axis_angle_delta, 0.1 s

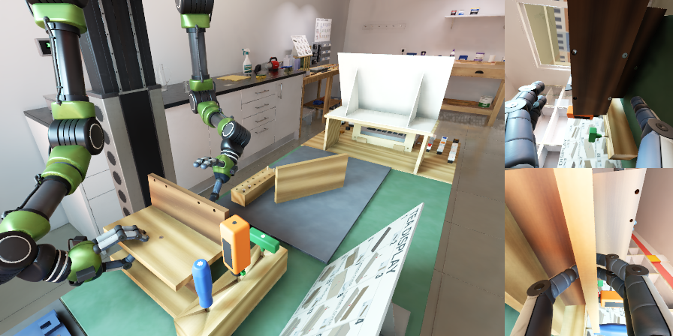R 436 -330 99, 26 96 -7, 0 7 100, 8, tips 0 -12 144, 12 13 146, -12 13 146. L 447 -132 155, 29 -96 -1, 0 1 -100, 126, tips 0 72 145, 12 -71 147, -12 -71 147. Base. Camera 932 -538 534, -55 70 -46, 79 61 -1

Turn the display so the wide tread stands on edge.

right position: 0.0 1.6 0.4; rotation: -1.00 -0.02 0.00 9.8; gripper: 0.0; thumb: 0.0 3.6 -2.7; index: 0.0 -3.4 -2.0; middle: 0.0 -3.4 -2.0
left position: 0.2 5.6 1.5; rotation: 0.94 -0.04 -0.34 10.4; gripper: 12.2; thumb: 0.0 -0.4 0.0; index: 0.0 0.5 0.0; middle: 0.0 0.4 0.0
